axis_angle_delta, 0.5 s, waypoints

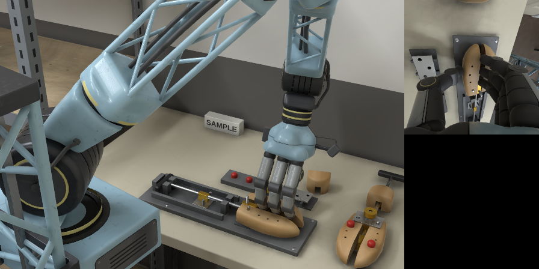R 495 -169 58, -29 -6 -96, -94 -15 29, 33, tips 0 -30 175, 30 26 178, 0 27 178, -30 27 177. Camera -390 -672 795, 67 55 -49, 63 -78 -1

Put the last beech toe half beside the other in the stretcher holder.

position: -0.1 0.0 0.2; gripper: 3.5; thumb: 0.0 -0.1 0.0; index: 0.0 0.1 0.0; middle: 0.0 0.1 0.0; ring: 0.0 0.1 0.0
